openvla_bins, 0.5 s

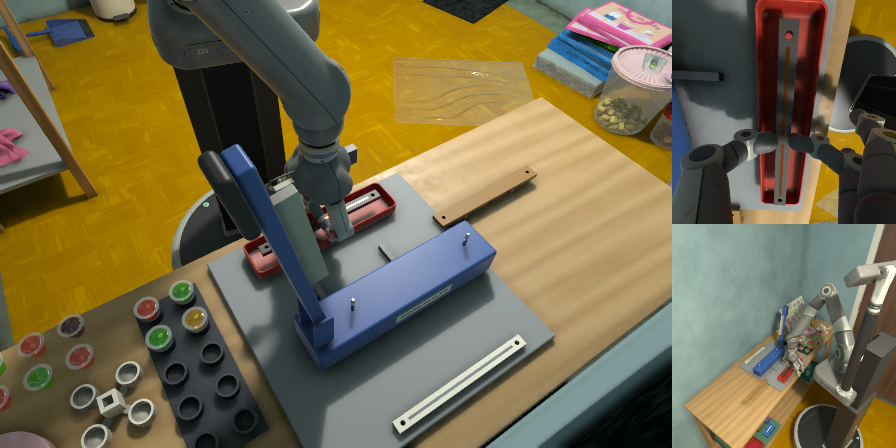R -24 -5 806, 0 60 80, -53 -68 51, 12, tips 0 -20 157, 30 94 176, 0 15 160, -30 95 176. Base. Camera 686, 0 -60 -80

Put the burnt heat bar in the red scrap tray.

129 131 132 128 128 128 0 128 125 129 128 128 128 128 132 130 128 128 128 128 128 128
